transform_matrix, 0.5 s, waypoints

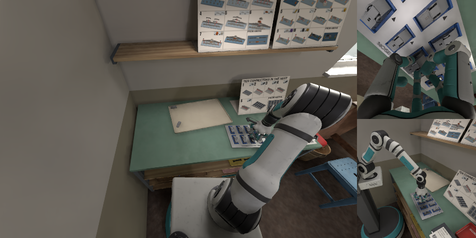R 483 -358 59, 0 0 -100, 2 -100 0, 17, tips 0 -20 147, 25 -8 108, 8 13 145, -7 13 145, -25 -9 108. Base. Camera 19 186 794, 64 1 -77, 1 -100 0
matrix: 1.000 0.019 0.001 0.483 0.019 -1.000 -0.003 -0.358 0.001 0.003 -1.000 0.059; gripper: 0.017; thumb: 0.000 -0.020 0.147; index: 0.025 -0.008 0.108; middle: 0.008 0.013 0.145; ring: -0.007 0.013 0.145; little: -0.025 -0.009 0.108
base: 0.000 0.000 0.000

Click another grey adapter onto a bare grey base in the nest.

matrix: 1.000 0.019 -0.007 0.483 0.020 -0.997 0.078 -0.359 -0.006 -0.078 -0.997 0.055; gripper: 0.002; thumb: 0.000 -0.009 0.142; middle: 0.006 0.006 0.143; ring: -0.006 0.007 0.142; little: -0.026 -0.008 0.109
